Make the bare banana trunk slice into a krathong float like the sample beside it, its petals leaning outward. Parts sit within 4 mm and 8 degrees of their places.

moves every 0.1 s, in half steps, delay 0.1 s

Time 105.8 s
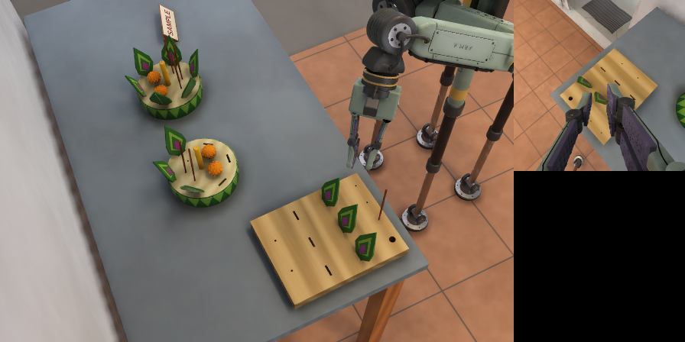C558 R535731399482583448405499531021e627716447

R550548486500488500500
R528542491
R512538496500498497500
R506532498
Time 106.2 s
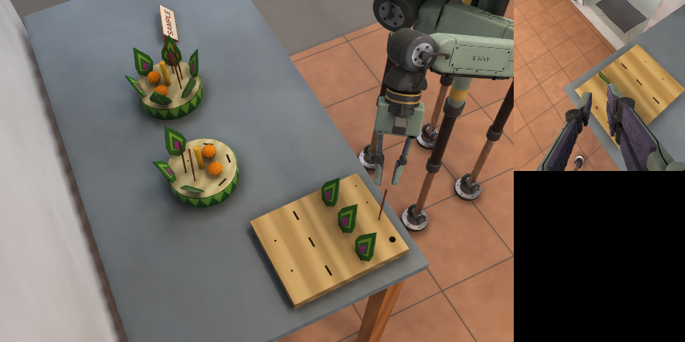C558 R546741395487583446403499523021e635723453

R501520502
hold
R500500500
hold
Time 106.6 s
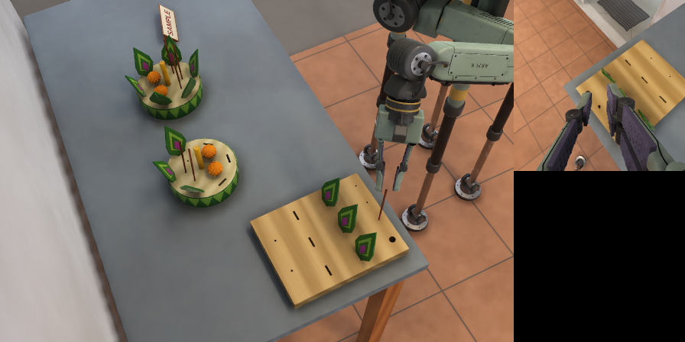C558 R547745395488583446403500523021e636725453

hold
hold
R500516500
R500532500
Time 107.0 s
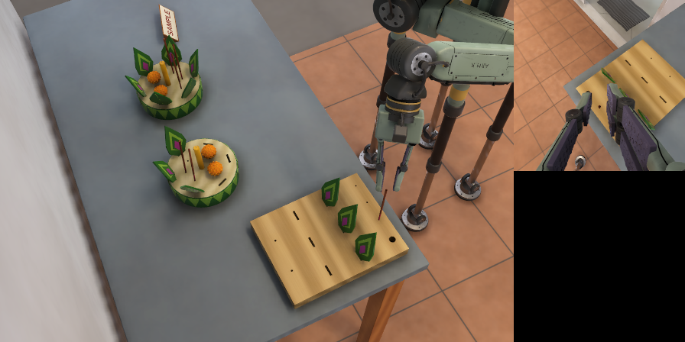C558 R547745395488583446403500523021e636725453

R499548498
R500552500
R500546500
R500532500
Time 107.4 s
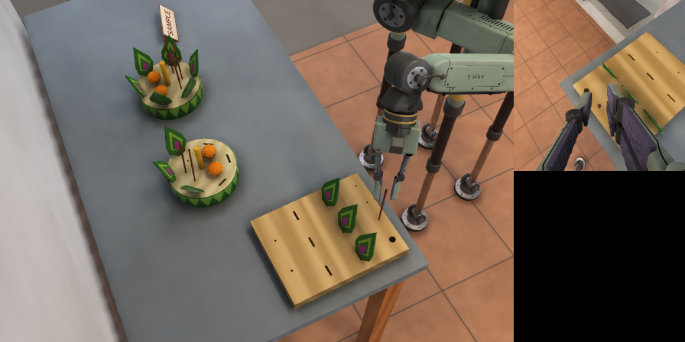C558 R547755395488584446403500523021e637730454

hold
R501506502
R500500500
R500500500500500500479
